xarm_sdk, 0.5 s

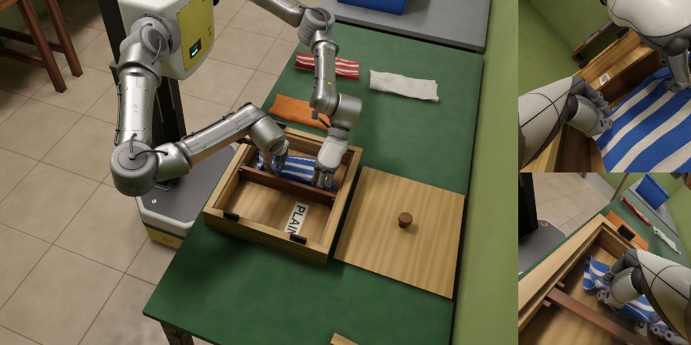R 475 -259 31, 0 -15 -99, 0 99 -15, 7, tips 17 40 135, 25 61 138, 6 64 135, -11 63 132. L 631 -260 31, 0 -14 -99, 0 99 -14, 4, tips 17 -40 134, 25 -60 136, 6 -60 135, -11 -62 132. Base. Camera 751 -1080 1064, -23 59 -77, 93 37 1
right.set_servo_cartesian([475.4, -259.5, 30.7, -171.6, 0.2, -179.9])
right.set_gripper_position(54)
right.move_thumb(16.7, 39.6, 134.7)
right.move_index(25.2, 61.1, 137.5)
right.move_middle(6.3, 63.7, 135.4)
right.move_ring(-11.2, 63.0, 132.3)
left.set_servo_cartesian([631.4, -259.5, 31.1, -171.7, 0.1, 179.9])
left.set_gripper_position(35)
left.move_thumb(16.8, -39.6, 133.9)
left.move_index(25.3, -60.2, 135.6)
left.move_middle(6.4, -60.2, 135.0)
left.move_ring(-11.4, -62.1, 132.3)
base.move(0.0, 0.0, 0.0)

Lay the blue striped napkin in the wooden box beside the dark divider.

right.set_servo_cartesian([475.7, -259.1, 30.3, -171.6, 0.2, -179.9])
right.set_gripper_position(278)
right.move_thumb(14.7, 24.6, 133.7)
right.move_index(24.5, 75.5, 135.9)
right.move_middle(6.3, 76.1, 135.9)
right.move_ring(-11.2, 76.1, 131.2)
left.set_gripper_position(241)
left.move_thumb(14.8, -28.4, 133.6)
left.move_index(25.1, -74.0, 136.3)
left.move_middle(6.4, -76.5, 135.3)
left.move_ring(-11.4, -73.5, 131.7)
base.move(0.0, 0.1, 0.0)
